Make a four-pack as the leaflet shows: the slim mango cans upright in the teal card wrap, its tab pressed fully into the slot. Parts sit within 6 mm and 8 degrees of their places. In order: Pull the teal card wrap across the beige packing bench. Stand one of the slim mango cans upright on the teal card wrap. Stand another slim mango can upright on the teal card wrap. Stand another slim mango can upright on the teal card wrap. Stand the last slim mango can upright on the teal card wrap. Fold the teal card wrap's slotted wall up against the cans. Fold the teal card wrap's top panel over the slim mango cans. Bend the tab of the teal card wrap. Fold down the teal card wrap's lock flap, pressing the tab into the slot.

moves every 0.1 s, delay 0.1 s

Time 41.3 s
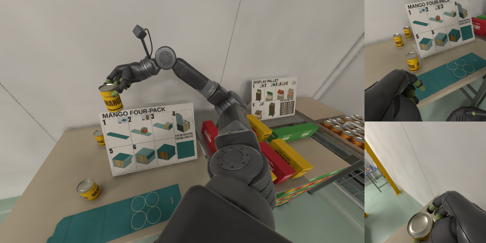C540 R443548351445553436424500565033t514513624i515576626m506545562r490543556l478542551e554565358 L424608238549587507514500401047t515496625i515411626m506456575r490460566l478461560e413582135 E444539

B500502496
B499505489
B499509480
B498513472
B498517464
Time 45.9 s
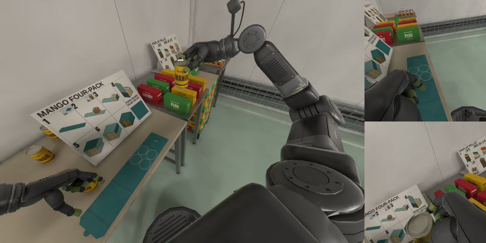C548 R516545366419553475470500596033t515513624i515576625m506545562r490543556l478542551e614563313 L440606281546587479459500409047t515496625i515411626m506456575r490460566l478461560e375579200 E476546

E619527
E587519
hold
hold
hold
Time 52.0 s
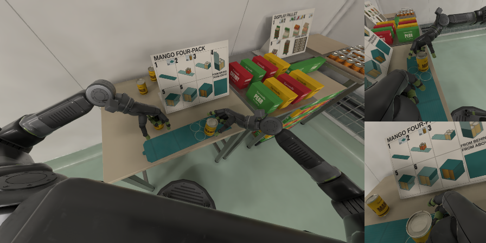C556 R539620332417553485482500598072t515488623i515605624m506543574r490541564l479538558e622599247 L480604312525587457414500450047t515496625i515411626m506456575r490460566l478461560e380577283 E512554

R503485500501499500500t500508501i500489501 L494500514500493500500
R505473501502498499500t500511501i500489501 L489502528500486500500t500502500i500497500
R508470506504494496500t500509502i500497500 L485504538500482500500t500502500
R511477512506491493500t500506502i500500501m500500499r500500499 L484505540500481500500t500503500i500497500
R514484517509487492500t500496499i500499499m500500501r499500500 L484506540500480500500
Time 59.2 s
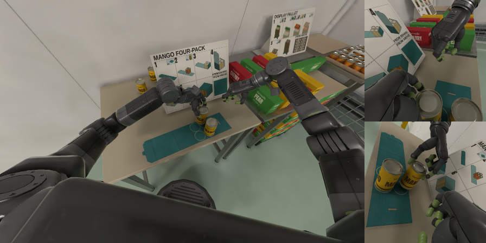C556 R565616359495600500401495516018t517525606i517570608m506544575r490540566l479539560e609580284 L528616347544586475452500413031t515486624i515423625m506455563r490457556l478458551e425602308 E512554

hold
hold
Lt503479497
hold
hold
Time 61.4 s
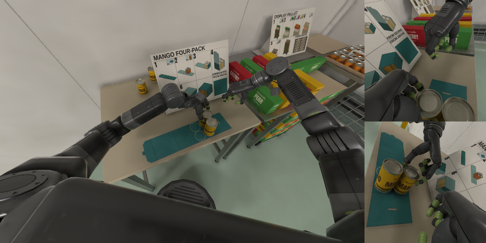C556 R565616359495600500401495516018t517525606i517570608m506544575r490540566l479539560e609580285 L531620344544586476452500412035t516488625i515421626m506455563r490457556l478458551e428604307 E512554

Lt500502500i500498500
Lt500505500i500494500m500500502r500501501l500501501
Li500493500m500501506r500501502
L500499499r500502506l501502505
Lm500500506r500501504l500501504
Lm500500506r500501507l501502504
Ll500501504
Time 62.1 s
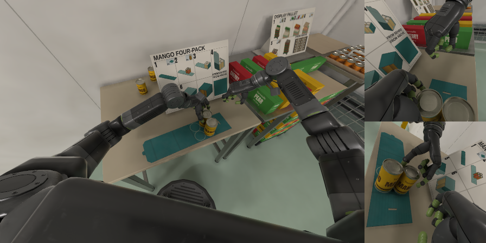C556 R565616359495600500401495516018t517525606i517570608m506544575r490540566l479539560e609580285 L531620344544586476452500412043t516493625i515414626m506456569r490459561l478460555e428604307 E512554

Lr500501503l501500504
Lr500500502l500500502
Lr500500501l500500501
hold
L498492500e499494504
L497478501e499488509
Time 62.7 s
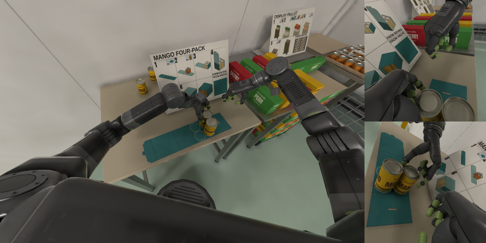C556 R565616359495600500401495516018t517525606i517570608m506544575r490540566l479539560e609580285 L531620344544586476452500412043t516493625i515414626m506456574r490460566l478461559e428604307 E512554

L487471502t499501500i500499500
L471474503500499500500
L455483503500498500500t500502500i500497500
L445489503500497499500t500502500i500498500
L441492503500497499500t500503500i500497500
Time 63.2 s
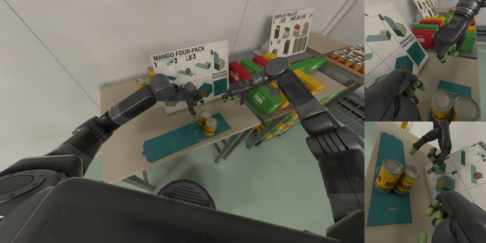C556 R565616359495600500401495516018t517525606i517570608m506544575r490540566l479539560e608580285 L520610345545586477453500412045t515494625i515412626m506456574r490460566l478461559e421599308 E512554

L440493503
L440492503499498500500t500503500i500497500
L441493503499497500500
L442493504499497499500t500503500i500497500
L442494504500497499500
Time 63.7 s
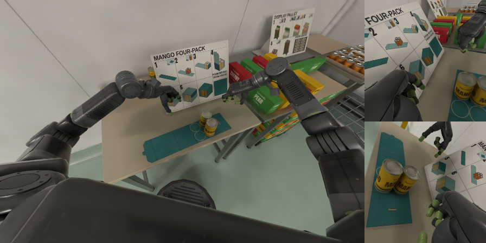C556 R565616359495600500401495516018t517525606i517570608m506544575r490540566l479539560e609580285 L492607347546586478458500409051t515498625i515408626m506456574r490460566l478461559e398592297 E512554

L444494508500497499500t500503500i500498500
L447495512500497500500
L451496519499496499500i500499500
L455498525499496499500
L460499531500495499500
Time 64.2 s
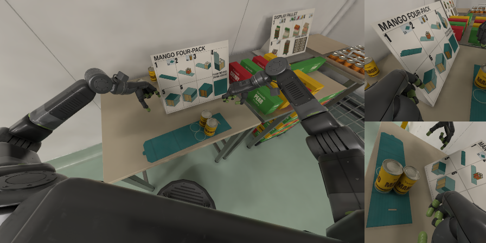C556 R566616359495600500401495516018t517525606i517570608m506544575r490540566l479539560e609580285 L467605354549585481463500407056t515502625i515405626m506456574r490460566l478461559e382580284 E512554

L464501537500494499500
L468502542500494499500
L472503547499493499500
L474503551500493499500
L475504552500493499500
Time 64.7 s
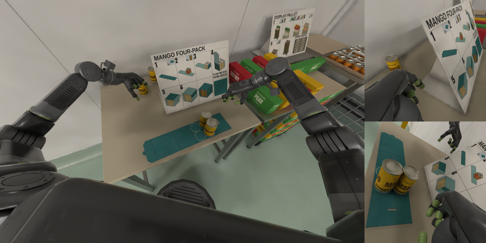C556 R566616359495600500401495516018t517525606i517570608m506544575r490540566l479539560e609580285 L451606373553584484472500404056t515502625i515405626m506456574r490460566l478461559e384581287 E512554

L475504552500493499500
L474504552500493499500
L474504552500492499500
L474504552500492499500
L481503541500494500500
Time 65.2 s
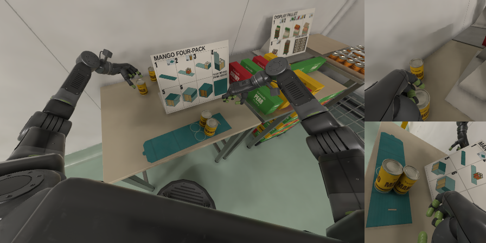C556 R566616359495600500401495516018t517525606i517570608m506544575r490540566l479539560e609580284 L439609398557582490482500402056t515502625i515405626m506456574r490460566l478461559e397583301 E512554

L490501523
hold
L499498499501499501500
L500498498
L501501498t500498500i500501500
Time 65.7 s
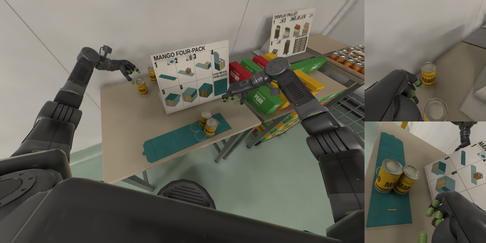C556 R565616359495600501401495516018t517525606i517570608m506544575r490540566l479539560e609580284 L435610406557582492486500401056t515502625i515405626m506456574r490460566l478461559e404581309 E512554

L507513498t500496500i500504500
L511526496
L512529495t500497500i500503500
L507520497t500498500
L504509498t500491500i500508500m500500498r500500498l501500499
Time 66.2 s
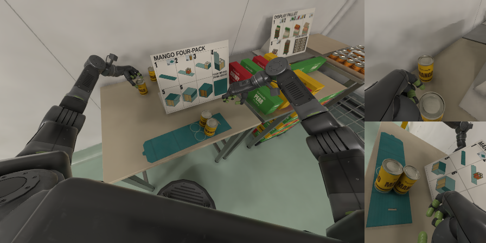C556 R565616359495600500401495516018t517525606i517570608m506544575r490540566l479539560e609580284 L438619405557582492486500401049t515497625i515409626m506456574r490460566l478461559e405584308 E512554

Lt500500499i500500499m500500501r499500500l501500500
Lt500493500i500507500m500500499r500500499l500500499
Lt500499500i500501500m500500501r500500501l500500501
Lt500493500i500508500
L500499499t500490500i500511500
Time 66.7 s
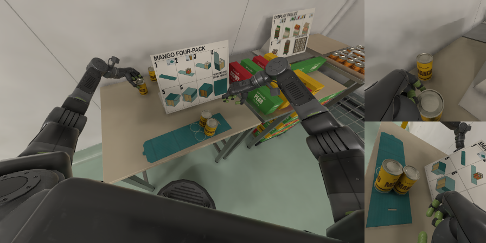C556 R565616359495600500401495516018t517525606i517570608m506544575r490540566l479539560e609580284 L439620406557582492486500401040t515491625i515416626m506456573r490460566l479461559e406586308 E512554

Lt500490500i500511500
Lt500503500i500501500
Lt500495499i501507499r500500499l500500499
Lt501486498i502514497m500500497r500500497l501500497
Lt501479497i502520496
L501498498m500500497r500500497l501499497
Lt501478497i502521496m500500497r500500497l501500497
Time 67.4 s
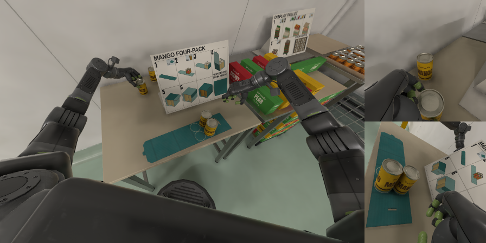C556 R565616359495600500401495516018t517525606i517570608m506544575r490540566l479539560e609580284 L438621406557582492486500401031t515486624i515424625m506456571r490460563l479461557e406586308 E512554

Lm500500497r500500497l501500498
Lm500500497r500500497l500500498
hold
Lm500500497r500499497l500500498
hold
Lm500500497l500499498
L502498498
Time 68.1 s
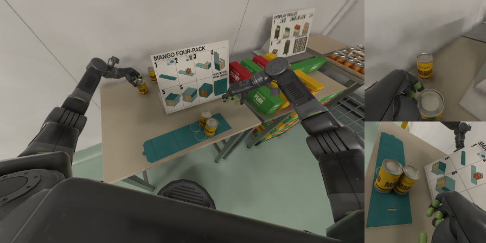C556 R566616359495600500401495516018t517525606i517570608m506544575r490540566l479539560e609580284 L438621405557582492486500401031t515486625i515423625m506456565r490459558l479461552e406586308 E512554

L503498498m500499498r499499499
hold
Lr500499499l500499499
L501498499
hold
L502492495t502479496r500499499l500499500e494496498
L504482489
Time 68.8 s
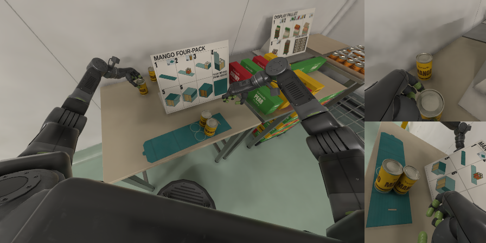C556 R566616359495600500401495516018t517525606i517570608m506544575r490540566l479539560e609580284 L439620405557582492486500401031t515486625i515423625m506455563r490458556l478459551e405586307 E512554

L506475477
L510477462
L515484449
L519490444
L523493444
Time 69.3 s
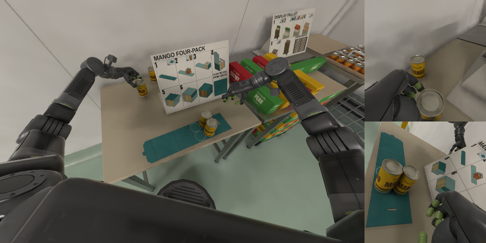C556 R566616359495600500401495516018t517525606i517570608m506544575r490540566l479539560e609580284 L442613393556582493487500401031t515485624i515423625m506455563r490457556l478458551e394585297 E512554

L526495446500501499500
L530496447
L531497447
L532498448499501500500
L534499450
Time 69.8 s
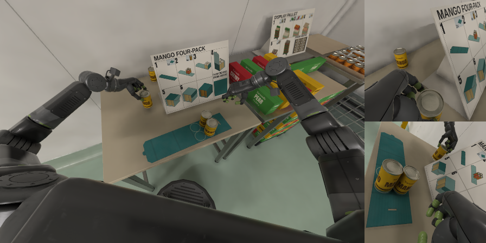C556 R566616359495600500401495516018t517525606i517570608m506544575r490540566l479539560e609580285 L455612368557582493486501401031t515485624i515423625m506455563r490457556l478458551e381581282 E512554

L537499454
L540500457
L543500461
L547501464
L550501468500501500500
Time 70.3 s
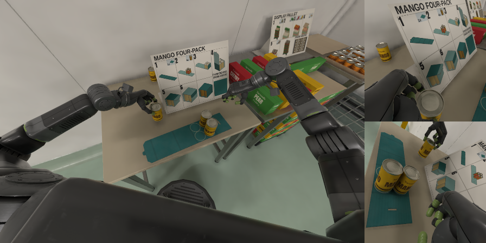C556 R566616359495600500401495516018t517525606i517570608m506544575r490540566l479539560e609580285 L472612347556582492486500401031t515485624i515423625m506455563r490457556l478458551e380581278 E512554

L552501471
L553501473
L555501473e543540521
L554502474
L552502475
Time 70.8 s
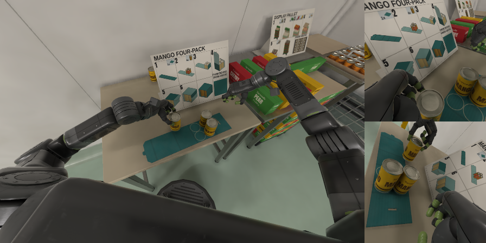C556 R565616359495600500401495516018t517525606i517570608m506544575r490540566l479539560e609580285 L496614334556582491485500401031t515485624i515423625m506455563r490457556l478458551e395600285 E512554

L547502478
L541502481
L535503486
L530503489
L522502493
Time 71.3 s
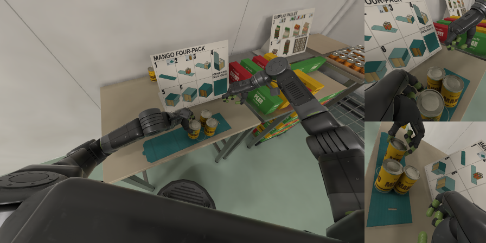C556 R565616359495600500401495516018t517525606i517570608m506544575r490540566l479539560e608580285 L517615325556582491485500401031t515485624i515423625m506455563r490457556l478458551e417613291 E512554

L511500496
hold
L499498499
hold
hold
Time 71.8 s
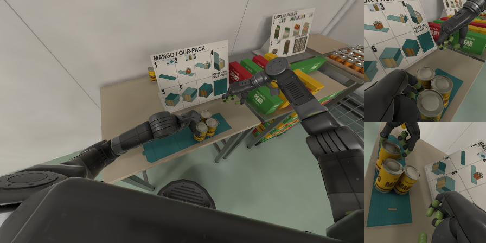C556 R565616359495600500401495516018t517525606i517570608m506544575r490540566l479539560e608580285 L523616323556582491485500401031t515485624i515423625m506455563r490457556l478458551e423615292 E512554

hold
L498499499
hold
L498499499
hold
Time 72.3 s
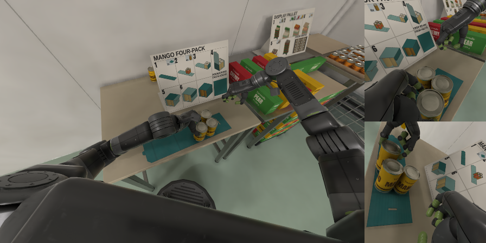C556 R565616359495600500401495516018t517525606i517570608m506544575r490540566l479539560e608580285 L522616323556582491485500401031t515485624i515423625m506455563r490457556l478458551e423615291 E512554

hold
L503504504
L505508509
L505510508
L502506504
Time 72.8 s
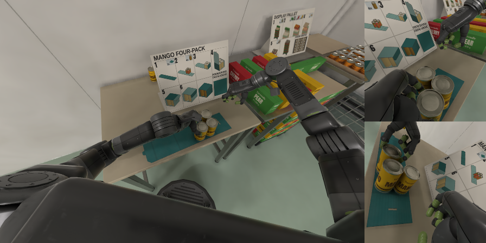C556 R565616359495600500401495516018t517525606i517570608m506544575r490540566l479539560e608580285 L524619325556582491485500401031t515485624i515423625m506455563r490457556l478458551e423616291 E512554

L501503500
L500501500t503484498i502516497
Lt501495500i501505500
Lt499500500i500499500
Lt499501500i499498500
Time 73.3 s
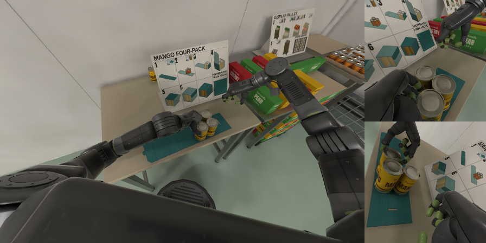C556 R565616359495600500401495516018t517525606i517570608m506544575r490540566l479539560e609580285 L524620326556582491485500401033t515487625i515423626m506455563r490457556l478458551e423616291 E512554

Lt499501500i499498500
Lt500501500i500498500
Lt500504500i500494500m500500502r500501502l500501501
Lt500507500i500492500m500501506
Lt500505500m500502507r500501505l500501504
Lt501502500i501497500m500501507l501503505
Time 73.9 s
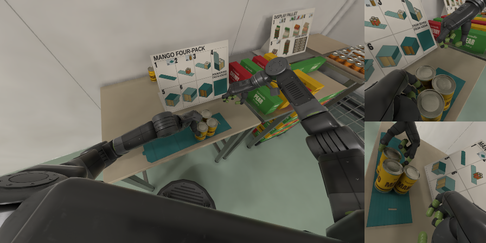C556 R565616359495600500401495516018t517525606i517570608m506544575r490540566l479539560e608580285 L524620326556582491485500401043t514494625i514415626m506456567r490458557l478459552e423616291 E512554

Lm500500505r500501507l501502506
Lt500499500
Lm500500502r500501503l500499503
Lr500500502l500500502
hold
hold
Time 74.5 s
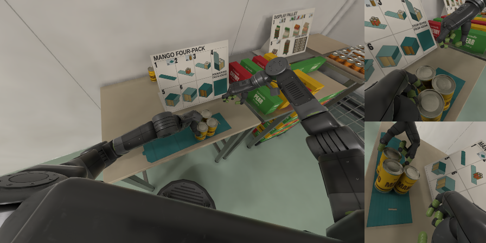C556 R565616359495600500401495516018t517525606i517570608m506544575r490540566l479539560e608580285 L524620326556582491485500401044t515494625i515413626m506457574r490460566l478461560e423616291 E512554

L497485499
L491472500t500501500i499498500m500499501e498490513
L477468505501499499500e484485512
L463477512500498499500t500503500i500497500e467481503
L450485517500497499500e452478493
L444488520500497499500t500503500i500498500
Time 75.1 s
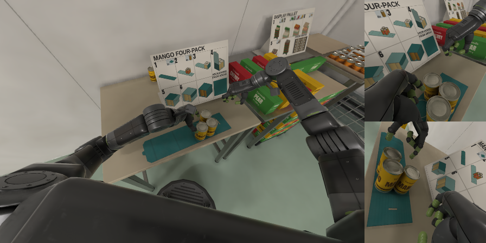C556 R565616359495600500401495516018t517525606i517570608m506544575r490540566l479539560e608580285 L517611328557582492486500401046t515495625i515411626m506456575r490460566l478461560e418611294 E512554

L442490520500497500500
L442490522500497500500t500503500i500497500
L443490522500497499500i500498500
L444490522500497499500t500503500i500497500
L445491523501496499500
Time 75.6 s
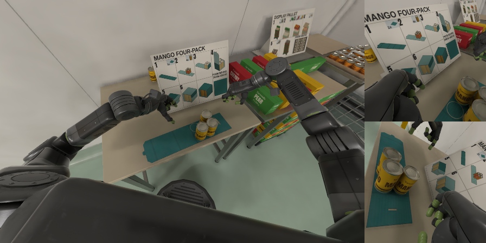C556 R565616359495600500401495516018t517525606i517570608m506544575r490540566l479539560e609580285 L491606338558581495491500400052t515499625i515408626m506456575r490460566l478461560e394597286 E512554

L447492526501495499500t500502500i500498500
L451493530501493499500
L455494534500492498500
L460496537500491498500
L463498541501490498500
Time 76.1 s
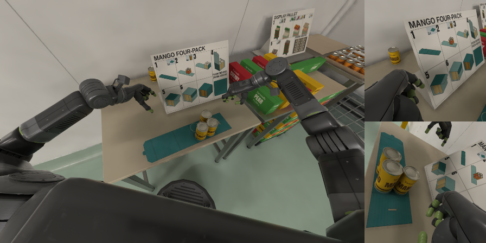C556 R566616359495600500401495516018t517525606i517570608m506544575r490540566l479539560e609580285 L467603352560580501500501400056t515502625i515405626m506456575r490460566l478461560e379581276 E512554

L467499546501488498500
L470500550501486497500
L473501552501485497500
L475501553501484497500
L478502553501484497500
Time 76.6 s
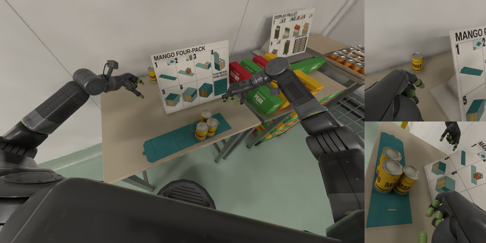C556 R566616359495600500401495516018t517525606i517570608m506544575r490540566l479539560e609580285 L451603374562577513519501402056t515502625i515405626m506456575r490460566l478461560e382583280 E512554

L481503553501485497500
L485504554502486498500
L490504555502487498500
L496505555501488498500
L502506555501488498500
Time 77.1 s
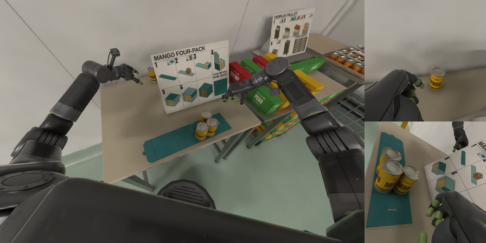C556 R566616359495600500401495516018t517525606i517570608m506544575r490540566l479539560e609580285 L442605400562574528541501409056t515502625i515405626m506456575r490460566l478461560e394591293 E512554

L508507555501489499500
L513508556501490499500
L516509556501491499500
L518509554501491499500m500501500
L514505535
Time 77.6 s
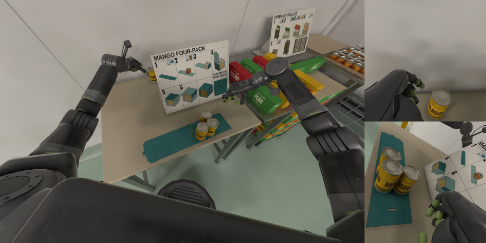C556 R565616359495600500401495516018t517525606i517570608m506544575r490540566l479539560e609580284 L445609427559571538555499416056t515502625i515405626m506456575r490460566l478461560e415590311 E512554

L508500515
hold
L500497499501499500500
hold
L501499499
